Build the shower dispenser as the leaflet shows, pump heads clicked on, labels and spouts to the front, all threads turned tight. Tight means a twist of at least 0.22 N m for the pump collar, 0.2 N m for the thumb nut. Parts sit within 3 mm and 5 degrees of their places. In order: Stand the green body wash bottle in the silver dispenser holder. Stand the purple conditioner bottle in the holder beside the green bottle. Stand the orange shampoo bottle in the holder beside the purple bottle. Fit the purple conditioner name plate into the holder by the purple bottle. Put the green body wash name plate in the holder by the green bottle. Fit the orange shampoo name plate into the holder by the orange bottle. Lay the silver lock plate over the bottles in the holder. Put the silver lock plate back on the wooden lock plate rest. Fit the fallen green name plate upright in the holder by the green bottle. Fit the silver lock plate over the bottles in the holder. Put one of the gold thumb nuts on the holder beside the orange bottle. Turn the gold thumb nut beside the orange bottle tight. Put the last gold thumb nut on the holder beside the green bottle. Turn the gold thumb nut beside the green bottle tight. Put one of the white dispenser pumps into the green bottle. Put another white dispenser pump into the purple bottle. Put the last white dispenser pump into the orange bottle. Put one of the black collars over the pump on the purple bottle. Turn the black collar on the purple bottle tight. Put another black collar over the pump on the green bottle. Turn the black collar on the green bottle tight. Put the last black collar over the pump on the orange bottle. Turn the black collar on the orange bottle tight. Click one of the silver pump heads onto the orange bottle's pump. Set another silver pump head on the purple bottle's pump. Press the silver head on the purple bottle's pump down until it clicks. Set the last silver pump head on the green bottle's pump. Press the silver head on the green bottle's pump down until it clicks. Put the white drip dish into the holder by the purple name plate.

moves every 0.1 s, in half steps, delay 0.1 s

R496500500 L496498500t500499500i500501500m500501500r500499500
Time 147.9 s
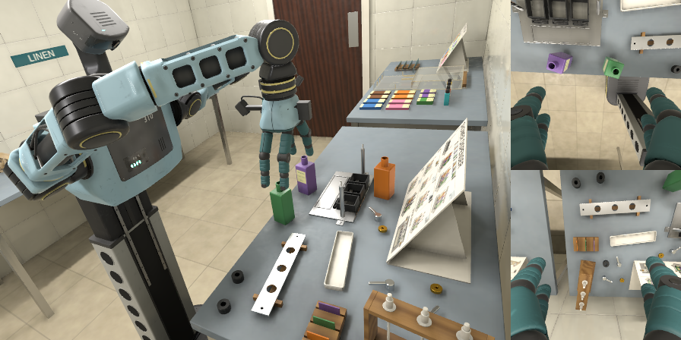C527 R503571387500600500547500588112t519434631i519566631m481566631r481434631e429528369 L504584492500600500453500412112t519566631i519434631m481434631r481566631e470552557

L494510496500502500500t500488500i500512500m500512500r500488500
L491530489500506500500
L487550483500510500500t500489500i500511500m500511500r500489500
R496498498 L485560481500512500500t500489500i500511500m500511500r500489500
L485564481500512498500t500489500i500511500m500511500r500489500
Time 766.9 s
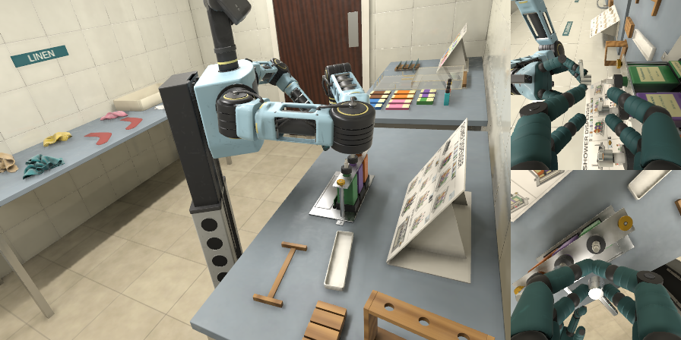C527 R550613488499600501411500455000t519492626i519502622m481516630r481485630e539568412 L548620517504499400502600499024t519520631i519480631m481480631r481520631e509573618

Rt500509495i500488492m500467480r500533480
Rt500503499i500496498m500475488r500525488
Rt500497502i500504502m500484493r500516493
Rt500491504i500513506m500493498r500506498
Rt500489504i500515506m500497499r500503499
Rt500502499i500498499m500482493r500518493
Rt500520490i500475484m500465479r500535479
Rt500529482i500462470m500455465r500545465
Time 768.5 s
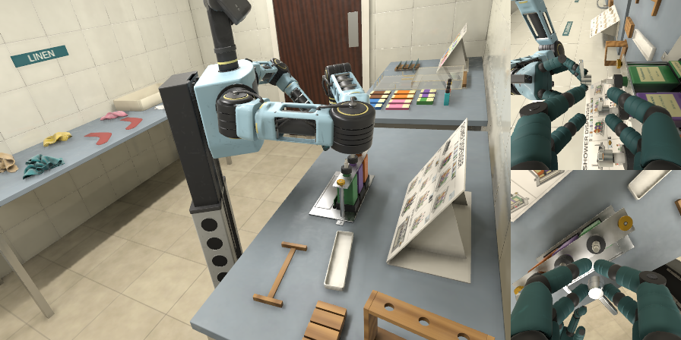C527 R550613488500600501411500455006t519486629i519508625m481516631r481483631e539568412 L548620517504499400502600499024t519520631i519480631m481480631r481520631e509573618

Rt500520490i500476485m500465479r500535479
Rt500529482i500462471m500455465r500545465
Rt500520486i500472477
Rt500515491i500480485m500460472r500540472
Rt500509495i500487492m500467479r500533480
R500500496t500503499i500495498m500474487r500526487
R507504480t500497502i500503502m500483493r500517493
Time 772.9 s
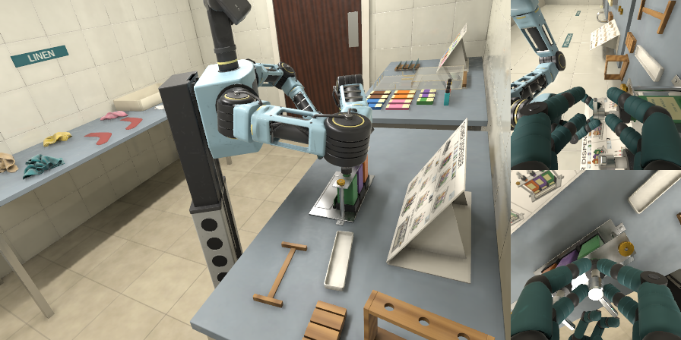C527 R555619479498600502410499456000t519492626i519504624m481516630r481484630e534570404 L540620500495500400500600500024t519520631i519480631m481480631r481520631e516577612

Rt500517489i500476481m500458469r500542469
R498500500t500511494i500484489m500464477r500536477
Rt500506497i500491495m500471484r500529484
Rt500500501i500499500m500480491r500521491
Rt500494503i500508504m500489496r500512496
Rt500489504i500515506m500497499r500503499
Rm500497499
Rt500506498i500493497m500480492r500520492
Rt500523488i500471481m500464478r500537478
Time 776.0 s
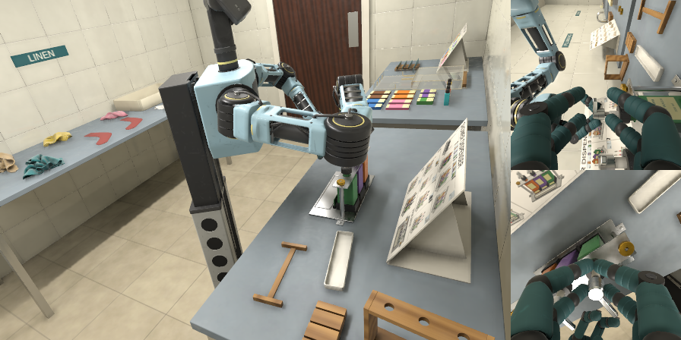C527 R555619479498600502410499456000t519492626i519502623m481515630r481484631e534570404 L540620500495500400500600500024t519520631i519480631m481480631r481520631e516577612

Rt500512493i500484488m500463476r500537476
Rt500506497i500491494m500470483r500530483
Rt500500501i500499500m500478490r500521490
Rt500494503i500508504m500488495r500512495
Rt500488505i500516507m500497499r500503499
Rt500493503i500510505m500493498r500507498
Rt500510495i500487492m500473487r500527487
Rt500526484i500466475m500459471r500541471 Lt500499500i500501500m500501500r500499500
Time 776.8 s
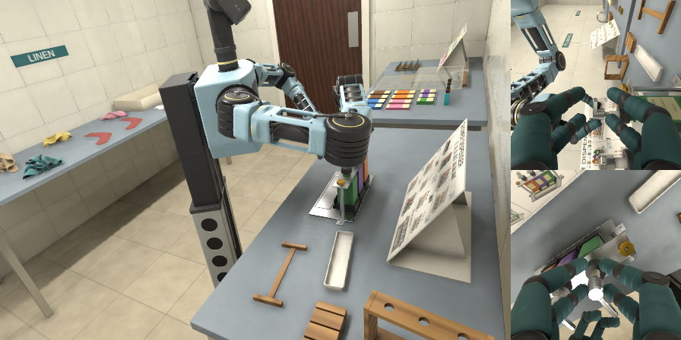C527 R555619479498600502410499456015t519482630i519513628m481517631r481483631e534570404 L540620500495500400500600500024t519520631i519480631m481480631r481520631e516577612

Rt500527483i500465472m500456466r500545466 L497500490t500497500i500505499m500505499r500496499
Rt500518489i500476481r500543467 L496500474t500499500i500502500m500501500r500499500
Rt500512493i500484489m500463475r500538475 L496500462t500496499i500508498m500508498r500493498
Rt500506497i500491495m500470483r500531483 L497498458t500498500i500501500m500501500r500499500
Rt500501500i500499499m500478489r500522489 L497498460t500497499i500505498m500505498r500495499
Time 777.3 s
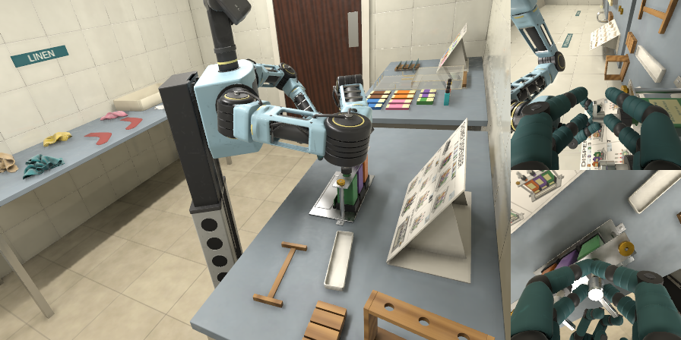C527 R555619479498600502410499456000t519492625i519501621m481515630r481485630e534570404 L540620497495500400500600500018t519518631i519484631m481483631r481517630e517579611

Rt500495503i500508504m500487495r500513495 L496498466t500500501i500499501m500499501r500502501
Rt500489505i500516507m500497499r500504499 L496500472t500496499i500507498m500507498r500494498
Rt500491504i500513506m500495499r500505499 L497500482t500487495i500519492m500519492r500481492
Rt500509496i500489494m500475488r500525488 L497498488t500498500i500502500m500502500r500498500
Rt500525485i500467477m500460473r500540473 Lt500504502i500492503m500493503r500506503e510496493
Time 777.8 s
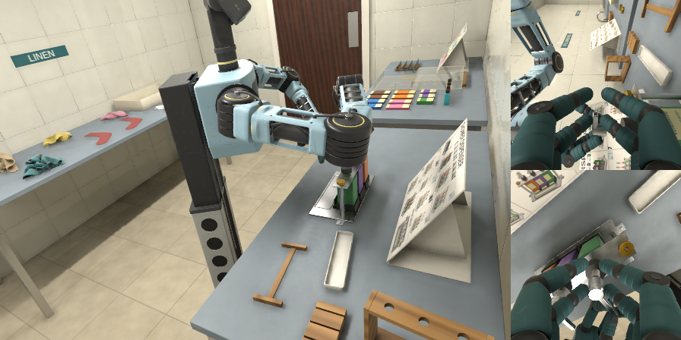C527 R555619479498600502410499456015t519483630i519513627m481517631r481483631e534570404 L539620490495500400500600500002t519511629i519493628m481491629r481510629e520582607

Rt500528482i500463471m500455465r500544465 Lm500492503r500507503
Rt500518488i500475480m500456466r500543467 L498500498t500500501i500498502m500497502r500502502
Rt500512493i500484488m500462475r500537475 Lt500496500i500503500m500504500r500496500
Rt500506497i500491495m500469483r500530483 Lt500495500i500504500m500506500
Rt500501500i500499500m500477489r500522490 Lt500495500i500505500m500506499r500494499
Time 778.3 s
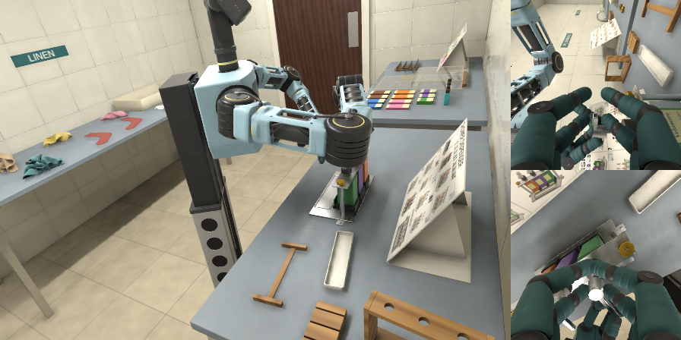C527 R555619479498600502410499456000t519492625i519501621m481516630r481485630e534571404 L539620490495500400500600500008t519512631i519488631m481486632r481514631e521581607

Rt500495503i500508504m500486495r500513495 Lt500496500m500506500r500495500
Rt500489505i500516507m500496499r500503499 Lt500495500i500504500m500501499r500500501
Rt500491503i500513505m500495498r500505498 Lt500499499i500502499m500504498r500497499
Rt500509496i500489494m500475488r500525488 Lt500491495i500516492m500518491r500483491
Rt500525485i500467477m500460472r500540473 Lt500488493i500519489m500522489r500479489
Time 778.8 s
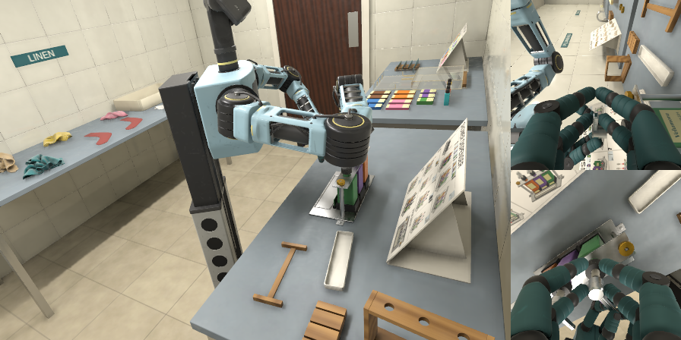C527 R554619479498600502410499456015t519483630i519513627m481517631r481483630e534571404 L539620490495500400500600500000t519506631i519493631m481490631r481510632e521581607

Rt500527483i500464472m500455466r500544466 Li500519489m500522488r500479488
Rt500518488i500476480m500457466r500543467 Lt500495497i500509495m500513494r500488494
Rt500512493i500484489m500462475r500537476 Lt500501500i500500499m500504498r500496498
Rt500506497i500492495m500470483r500530483 Lt500501500
Rt500501500i500499500m500478489r500522489 Lm500505498
Rt500495503i500508504m500487495r500513495
Rt500489505i500516507m500496499r500503499 Lt500493496i500511494m500515493r500485493
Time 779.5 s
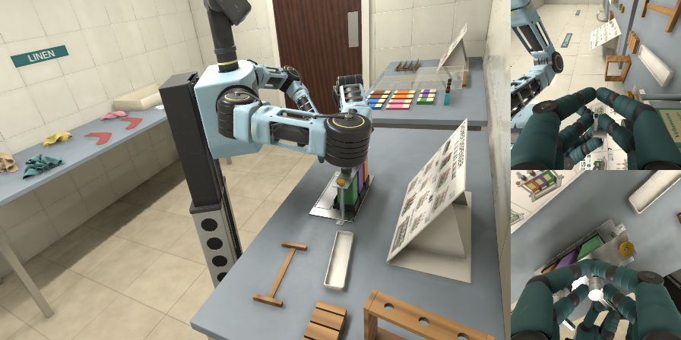C527 R555619479498600502410499456000t519491626i519502622m481516630r481484630e534571404 L539620490495500400500600500000t519507630i519493630m481490631r481510631e521581607

Rt500490504m500497499 Lt500481489i500528481m500532479r500469480
Rt500507496i500491495m500477489r500523489 Lt500479487i500531478m500535475r500465476
Rt500524486i500468479m500461475r500539475 Lt500486492i500522486m500527483r500473484
Rt500529482i500462471m500455466r500544466 Lt500493496i500513492m500519490r500482490
Rt500518488i500475480m500456466 Lt500500499i500503498m500509496r500491496
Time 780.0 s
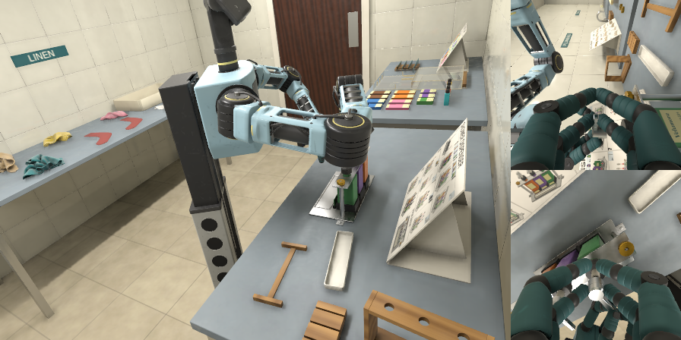C527 R555619479498600502410499456000t519492625i519503622m481516630r481485630e534571404 L539620490495500400500600500000t519505629i519495629m481492630r481508630e521581607

Rt500513492i500482487m500461473r500538474 Lt500503501i500497501m500504499r500497499
Rt500507496i500490493m500468481r500532482 Lt500503501
Rt500502500i500498499m500476488r500524489 Lm500505498
Rt500496503i500506503m500485494r500515494 Lt500489494i500517490m500523487r500478488
Rt500490504i500514506m500494498r500505498 Lt500477485i500533475m500538472r500463473
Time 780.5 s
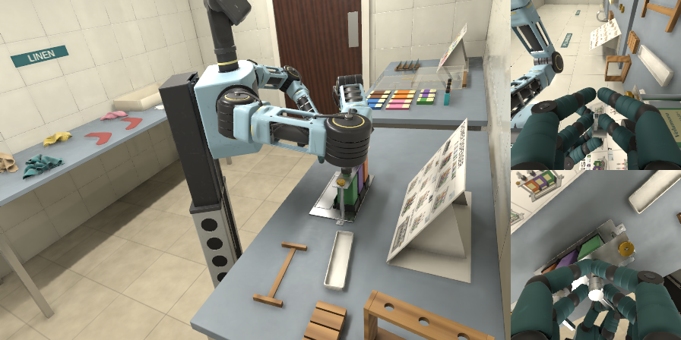C527 R555619479498600502410499455000t519491626i519502622m481516630r481484630e534571404 L539620490495500400500600500000t519509629i519493629m481491631r481510631e521581607

Rt500490504i500515506m500497499r500503499 Lt500473480i500537465m500543461r500457461
Rt500505497i500494497m500479490r500521490 Lt500479486i500530475m500538470r500462470
Rt500522488i500471482m500462477r500538477 Lt500485491i500523482m500532478r500468478
Rt500529482i500463471m500455466r500544466 Lt500491495i500515490m500524486r500476486
Rt500519488i500474479m500456466 Lt500497499i500506496m500516492r500484492
